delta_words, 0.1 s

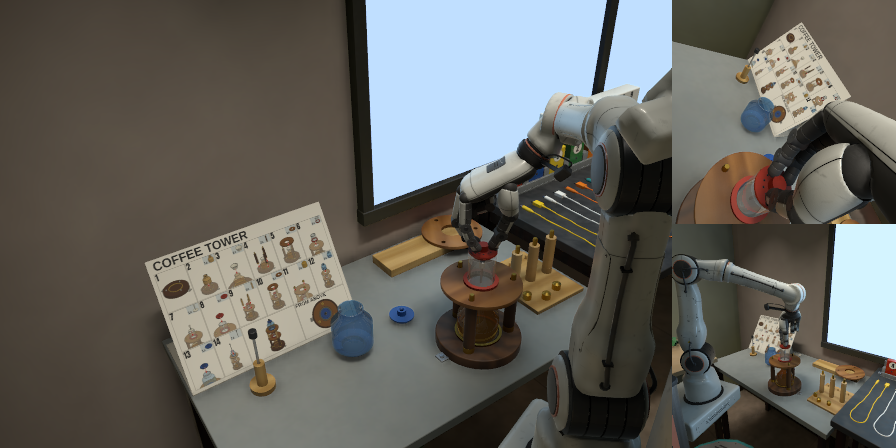R 257 670 1001, 0 100 -1, -98 1 20, 12, tips 22 48 176, 34 81 178, 9 82 178, -14 61 79, -31 59 72. Base. Camera 935, -4 52 85, 100 7 0

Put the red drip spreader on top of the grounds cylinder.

R down 5 close 12t501509498i498494498m500496498r499500500l501500500
